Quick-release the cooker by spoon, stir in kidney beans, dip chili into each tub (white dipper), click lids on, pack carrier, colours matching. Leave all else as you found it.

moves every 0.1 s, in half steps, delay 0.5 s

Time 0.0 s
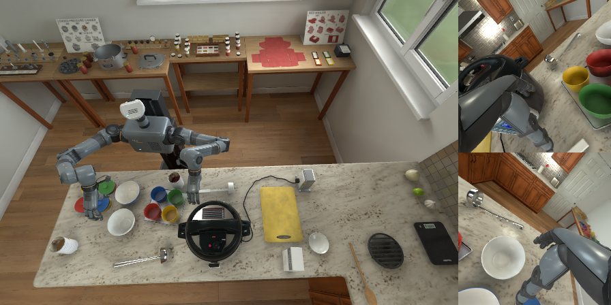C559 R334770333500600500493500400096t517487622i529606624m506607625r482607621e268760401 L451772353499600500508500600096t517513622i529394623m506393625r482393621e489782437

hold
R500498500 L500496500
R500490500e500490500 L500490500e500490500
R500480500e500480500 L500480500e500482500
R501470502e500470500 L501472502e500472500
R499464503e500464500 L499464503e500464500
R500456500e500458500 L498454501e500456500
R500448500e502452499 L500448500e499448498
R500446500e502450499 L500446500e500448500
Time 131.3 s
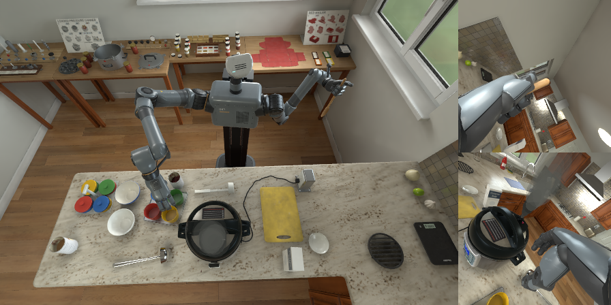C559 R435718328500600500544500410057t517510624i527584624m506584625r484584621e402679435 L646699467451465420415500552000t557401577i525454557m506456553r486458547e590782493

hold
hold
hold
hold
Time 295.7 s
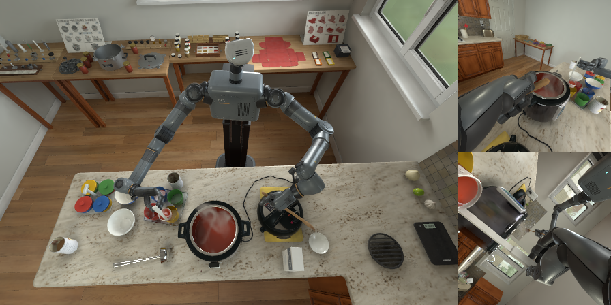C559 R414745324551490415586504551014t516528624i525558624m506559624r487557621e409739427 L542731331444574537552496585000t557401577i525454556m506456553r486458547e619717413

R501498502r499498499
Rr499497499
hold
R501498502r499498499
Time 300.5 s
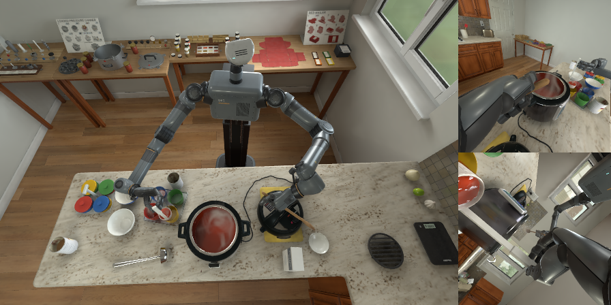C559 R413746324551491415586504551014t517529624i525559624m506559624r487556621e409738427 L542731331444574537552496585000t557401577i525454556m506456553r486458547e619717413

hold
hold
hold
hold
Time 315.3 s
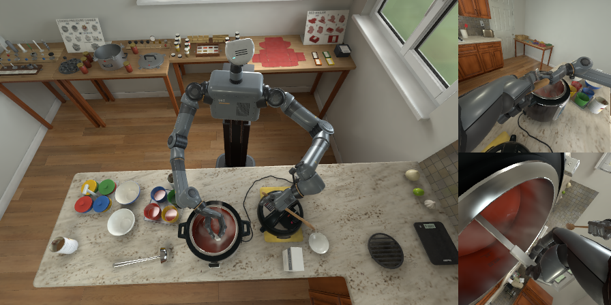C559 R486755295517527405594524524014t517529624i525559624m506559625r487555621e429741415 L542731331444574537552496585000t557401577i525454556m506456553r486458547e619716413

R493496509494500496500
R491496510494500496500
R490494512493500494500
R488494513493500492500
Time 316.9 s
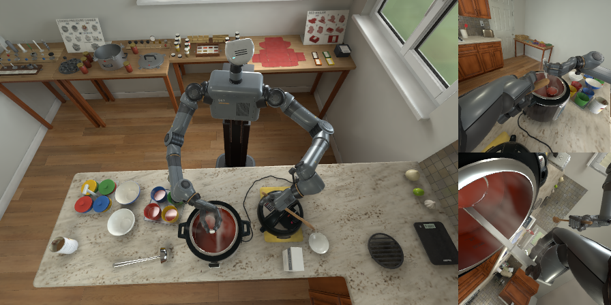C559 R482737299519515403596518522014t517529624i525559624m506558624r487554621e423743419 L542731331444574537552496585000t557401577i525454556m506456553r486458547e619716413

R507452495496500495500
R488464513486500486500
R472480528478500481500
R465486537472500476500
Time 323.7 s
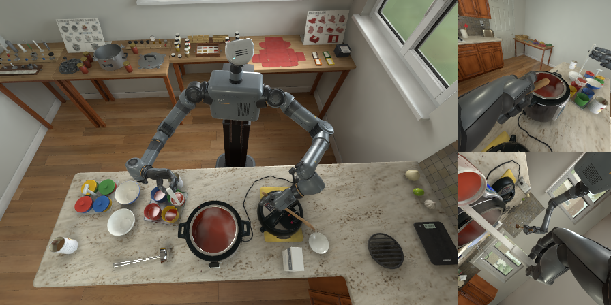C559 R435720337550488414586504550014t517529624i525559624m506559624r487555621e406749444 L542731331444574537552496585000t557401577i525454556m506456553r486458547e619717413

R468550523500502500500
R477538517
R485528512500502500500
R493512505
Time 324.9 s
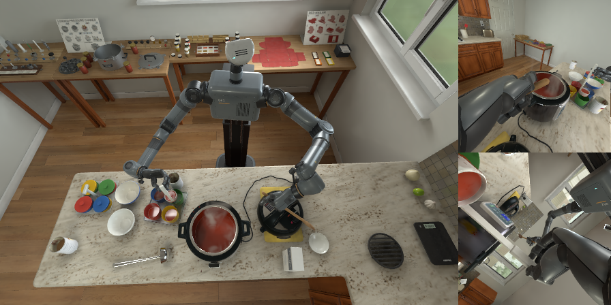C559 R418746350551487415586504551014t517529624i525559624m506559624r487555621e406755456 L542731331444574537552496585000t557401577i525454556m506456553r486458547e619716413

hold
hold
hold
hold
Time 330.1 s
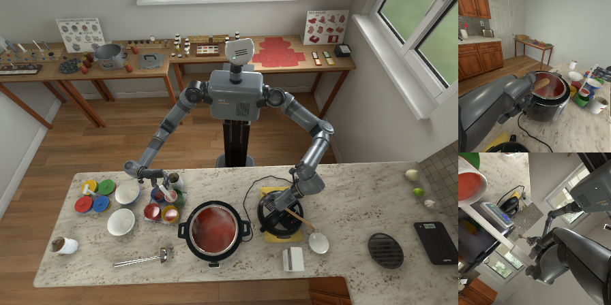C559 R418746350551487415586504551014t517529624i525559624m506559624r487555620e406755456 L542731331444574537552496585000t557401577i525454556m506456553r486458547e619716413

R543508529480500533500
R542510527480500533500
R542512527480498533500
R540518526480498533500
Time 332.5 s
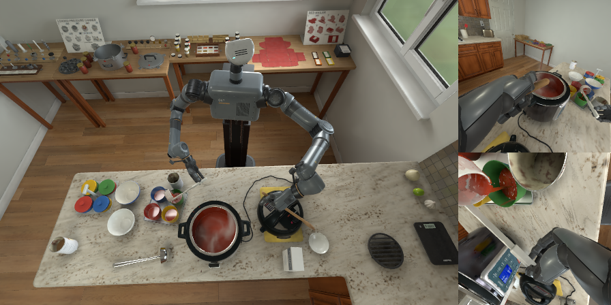C559 R458784375563499423498600497013t518529624i525560624m506558624r487554620e415759499 L542731331444574537552496585000t557401577i525454556m506456553r486458547e619716413

hold
hold
hold
hold
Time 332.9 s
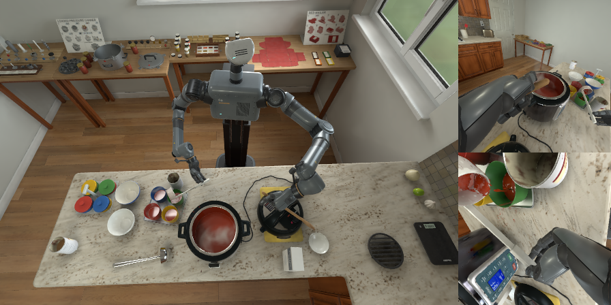C559 R460789376563501422487599491013t517529624i525560624m506559624r487554620e417759502 L542731331444574537552496585000t557401577i525454556m506456553r486458547e619716413

hold
hold
hold
hold
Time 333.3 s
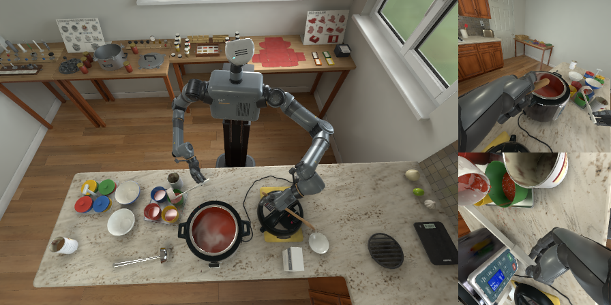C559 R460790376563501423487599491013t517529624i525560624m506559624r487554620e417759502 L542731331444574537552496585000t557401577i525454556m506456553r486458547e619716413

hold
hold
hold
hold
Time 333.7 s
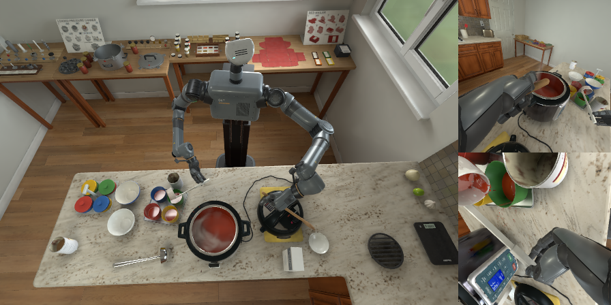C559 R460790376563501422487599491013t517529624i525560624m506559624r487554620e417759502 L542731331444574537552496585000t557401577i525454556m506456553r486458547e619716413

hold
hold
hold
hold
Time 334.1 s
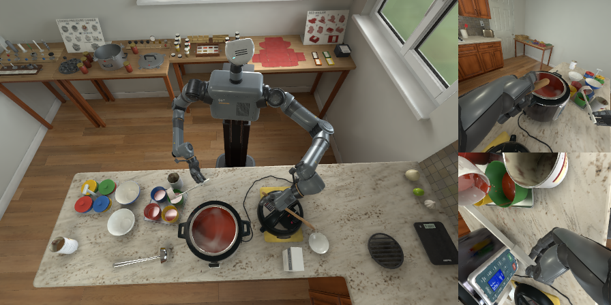C559 R460789376563501422487599491013t517529624i525560624m506559624r487554620e417759502 L542731331444574537552496585000t557401577i525454556m506456553r486458547e619716413

hold
Rt502535485i498479490r499500500
hold
hold
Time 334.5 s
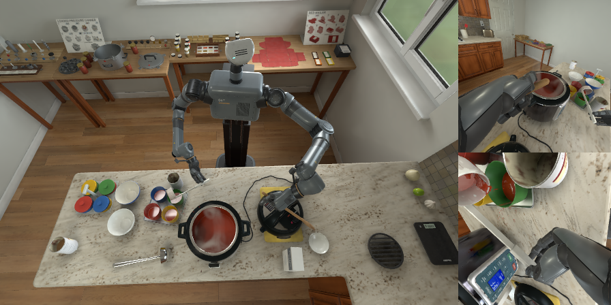C559 R460789376563501422487599491013t517529624i525559624m506559624r487554620e417759502 L542731331444574537552496585000t557401577i525454556m506456553r486458547e619716413

hold
hold
hold
hold
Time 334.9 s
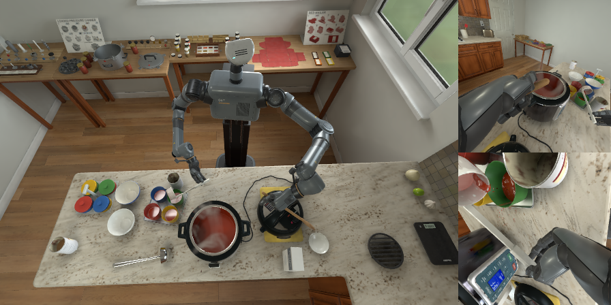C559 R460790376563501422487599491013t517529624i525559624m506559624r487555620e417759502 L542731331444574537552496585000t557401577i525454556m506456553r486458547e619716413

hold
hold
hold
hold
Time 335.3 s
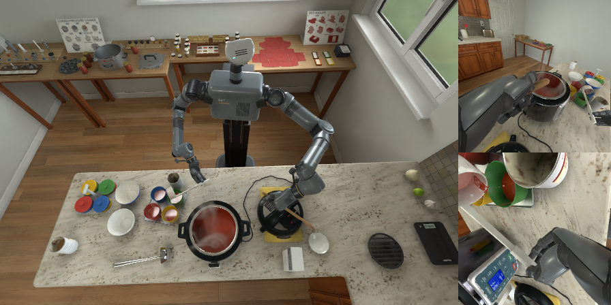C559 R460790376563501422487599491013t516529623i525559624m506559625r487555621e417759502 L542731331444574537552496585000t557401577i525454556m506456553r486458547e619716413

hold
hold
hold
hold
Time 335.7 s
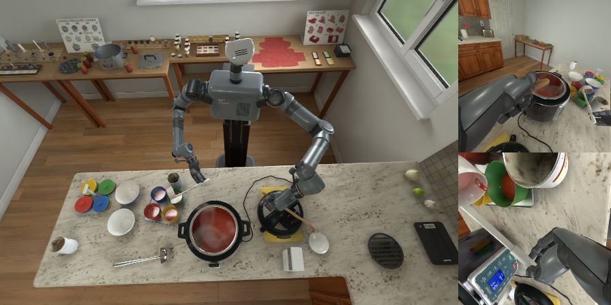C559 R460790376563501422487599491013t516529623i525559624m506559625r487555621e417759502 L542731331444574537552496585000t557401577i525454556m506456553r486458547e619716413

hold
hold
hold
hold
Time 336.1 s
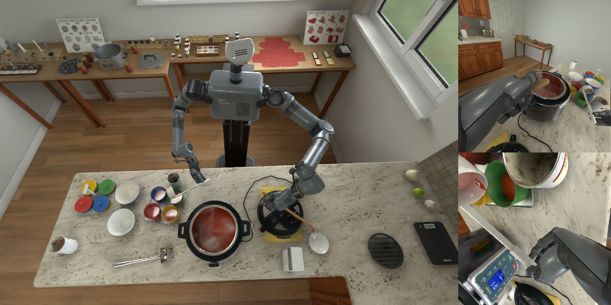C559 R460790376563501422487599491013t516529623i525559624m506559625r487555621e417759502 L542731331444574537552496585000t557401577i525454556m506456553r486458547e619716413

Rt505535485r499499500
hold
hold
hold
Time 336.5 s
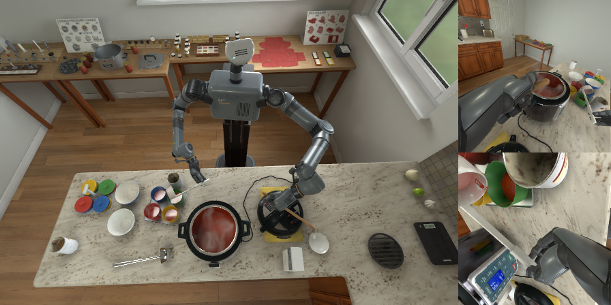C559 R460790376563501422487599491013t516529623i525559624m506559625r487555621e417759502 L542731331444574537552496585000t557401577i525454556m506456553r486458547e619716413

hold
hold
hold
hold
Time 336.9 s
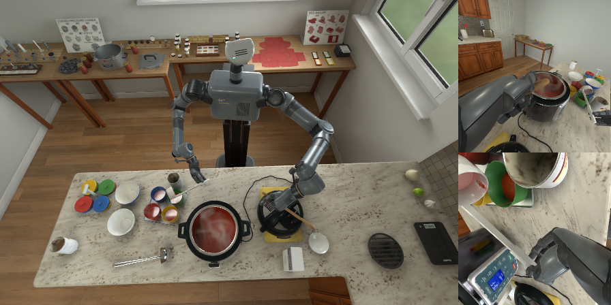C559 R460790376563501422487599491013t517529624i525559624m506559625r487555621e417759502 L542731331444574537552496585000t557401577i525454556m506456553r486458547e619716413

hold
hold
hold
hold
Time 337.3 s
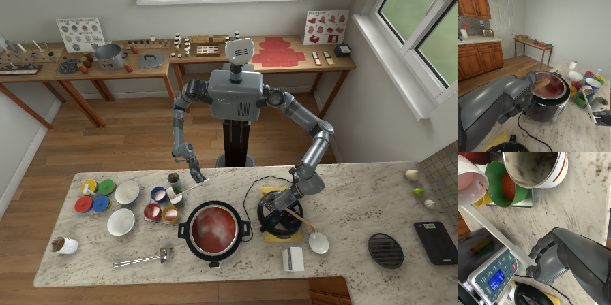C559 R460790376563501422487599491013t517529624i525559624m506559624r487555621e417759502 L542731331444574537552496585000t557401577i525454556m506456553r486458547e619716413

hold
hold
hold
hold
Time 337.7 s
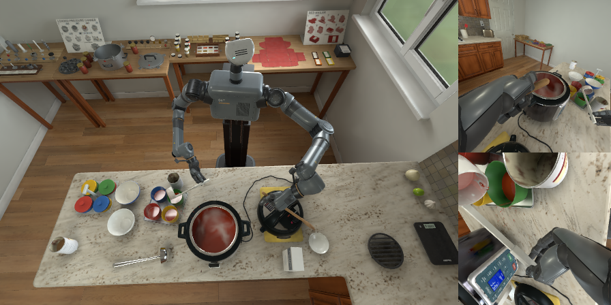C559 R460790376563501422487599491013t517529624i525559624m506559625r487555621e417759502 L542731331444574537552496585000t557401577i525454556m506456553r486458547e619716413

hold
hold
hold
hold
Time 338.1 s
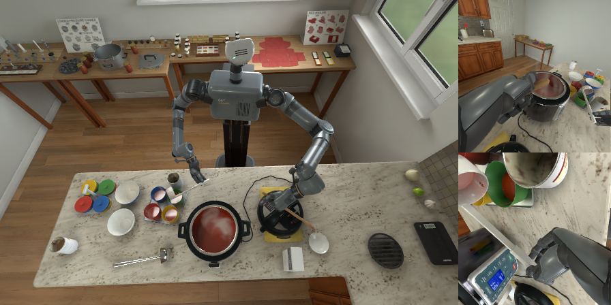C559 R460790376563501422487599491013t517529624i525559624m506559624r487555621e417759502 L542731331444574537552496585000t557401577i525454556m506456553r486458547e619716413

hold
hold
hold
hold
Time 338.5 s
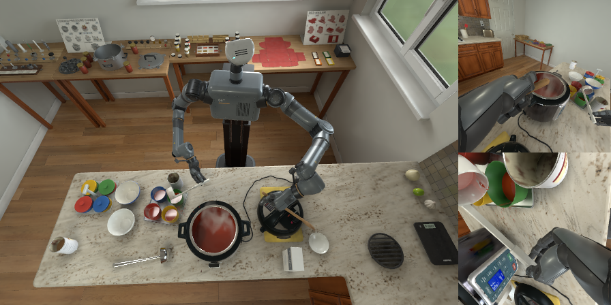C559 R460790376563501422487599491013t517529624i525559624m506559625r487555621e417759502 L542731331444574537552496585000t557401577i525454556m506456553r486458547e619716413

hold
hold
hold
hold
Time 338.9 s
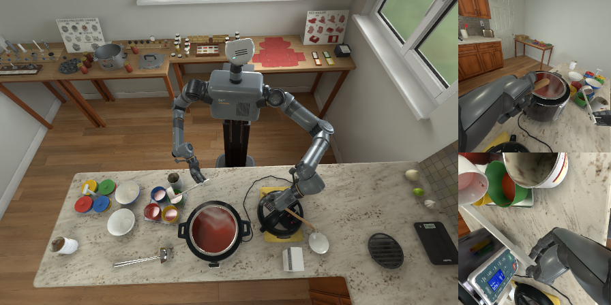C559 R460790376563501422487599491013t517529624i525559624m506559624r487555621e417759502 L542731331444574537552496585000t557401577i525454556m506456553r486458547e619716413

hold
hold
hold
hold
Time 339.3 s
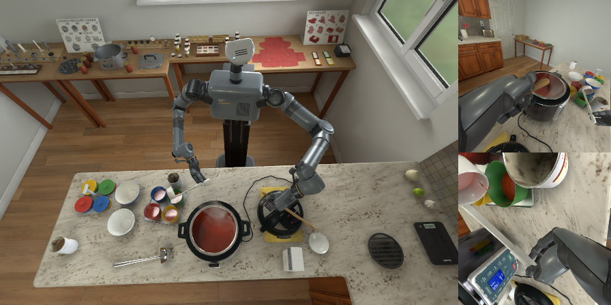C559 R460790376563501422487599491013t517529624i525559624m506559625r487555621e417759502 L542731331444574537552496585000t557401577i525454556m506456553r486458547e619716413

hold
hold
hold
hold
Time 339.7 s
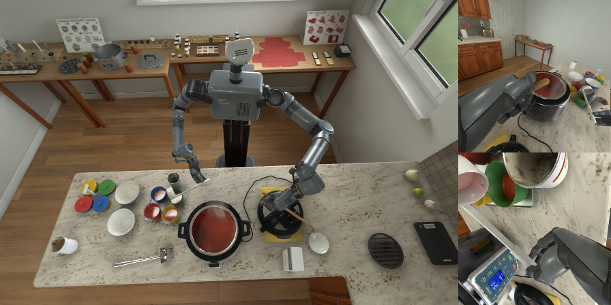C559 R460790376563501422487599491013t517529624i525559624m506559624r487555621e417759502 L542731331444574537552496585000t557401577i525454556m506456553r486458547e619716413

hold
hold
hold
R494474496508500486500
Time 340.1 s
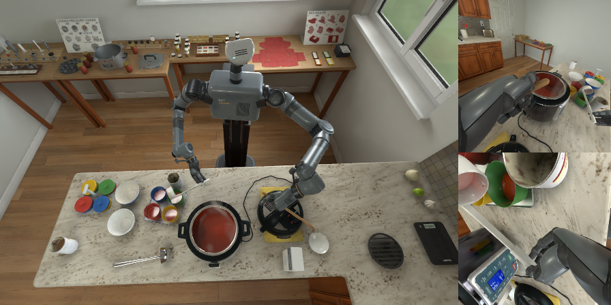C559 R460790376563501422487599491013t517529624i525559624m506559625r487555621e417759502 L542731331444574537552496585000t557401577i525454556m506456553r486458547e619716413

R486448492515500473500
R483438489518500470500
R485438489520500469500
R485438489520500467500
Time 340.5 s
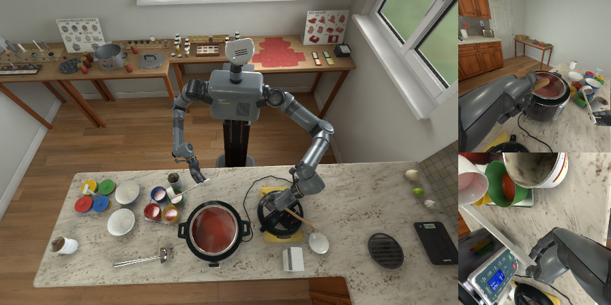C559 R460790376563501422487599491013t517529624i525559624m506559625r487555621e417759502 L542731331444574537552496585000t557401577i525454556m506456553r486458547e619716413

R485438489518500468500e489504472
R486438490518500468500
R488438490520500467500
R486438490520500467500
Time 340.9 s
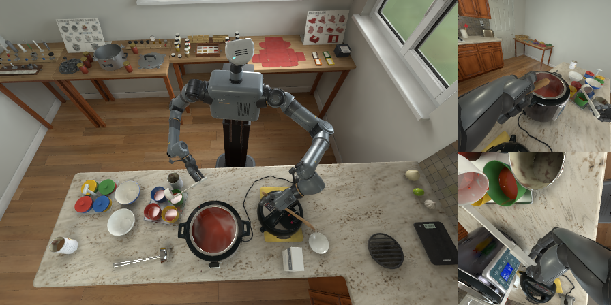C559 R457779374563498422505600502013t517529624i525559624m506559624r487555621e414758499 L542731331444574537552496585000t557401577i525454556m506456553r486458547e619716413

R486440490518500468500
R486440490518500468500
R488442490518502468500
R488446492518502468500
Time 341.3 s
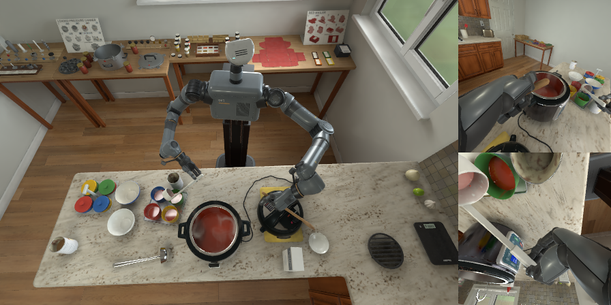C559 R454766372562494422529594517013t517529624i525559624m506559624r487555621e410758492 L542731331444574537552496585000t557401577i525454556m506456553r486458547e619717413

R491452493516504468500
R491460493517506470500
R493466494517508470500
R496472495516510468500
